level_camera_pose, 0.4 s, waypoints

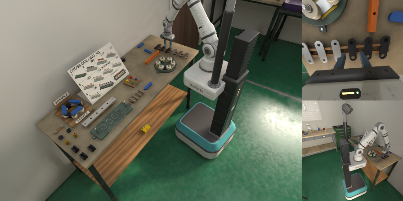R 67 1077 1612, 0 100 0, -82 0 57, 44. Base. Camera 1136, -6 75 66, 100 8 0
R517769653500600500418500557044 B500500500

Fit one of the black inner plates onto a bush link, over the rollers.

R517778653500600500418500558044
